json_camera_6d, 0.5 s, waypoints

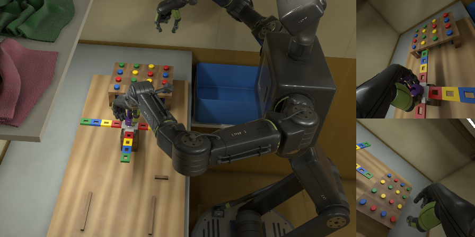R -42 -335 1670, -6 74 67, -100 -6 -2, 21, tips 15 21 125, 15 72 125, 6 43 74, -10 40 66, -21 39 59. L -157 4 1498, -7 75 66, 47 61 -64, 23, tips 14 -31 123, 22 -68 125, 3 -69 125, -13 -64 122, -27 -66 109. Base. Camera 1161, 6 -74 -67
{"right": {"position": [-0.042, -0.335, 1.670], "rotation": [-0.029, 0.674, -0.738, -0.998, -0.062, -0.017], "gripper": 0.021, "thumb": [0.015, 0.021, 0.125], "index": [0.015, 0.072, 0.125], "middle": [0.006, 0.043, 0.074], "ring": [-0.010, 0.040, 0.066], "little": [-0.021, 0.039, 0.059]}, "left": {"position": [-0.157, 0.004, 1.498], "rotation": [0.878, -0.265, 0.399, 0.474, 0.607, -0.638], "gripper": 0.023, "thumb": [0.014, -0.031, 0.123], "index": [0.022, -0.068, 0.125], "middle": [0.003, -0.069, 0.125], "ring": [-0.013, -0.064, 0.122], "little": [-0.027, -0.066, 0.109]}, "base": [0.000, 0.000, 0.000]}

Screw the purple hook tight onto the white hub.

{"right": {"position": [-0.042, -0.335, 1.670], "rotation": [-0.029, 0.674, -0.739, -0.998, -0.062, -0.017], "gripper": 0.021, "thumb": [0.015, 0.021, 0.124], "index": [0.015, 0.072, 0.125], "middle": [0.006, 0.043, 0.075], "ring": [-0.010, 0.040, 0.067], "little": [-0.020, 0.039, 0.060]}, "left": {"position": [-0.156, 0.007, 1.497], "rotation": [0.896, 0.336, -0.291, -0.440, 0.578, -0.688], "gripper": 0.008, "thumb": [0.017, -0.053, 0.115], "index": [0.021, -0.053, 0.121], "middle": [0.004, -0.061, 0.123], "ring": [-0.013, -0.064, 0.122], "little": [-0.027, -0.066, 0.109]}, "base": [0.000, 0.000, 0.000]}
